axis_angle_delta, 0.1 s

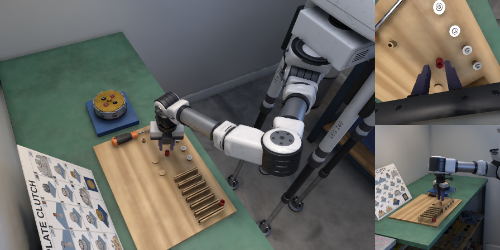R 657 -114 61, 0 -1 -100, -90 43 0, 28. Base. Camera 932 410 933, -35 -52 -78, -87 49 7

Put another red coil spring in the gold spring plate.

position: -0.1 0.4 -0.3; rotation: 0.90 0.44 0.06 0.4
base: 0.0 0.0 0.0
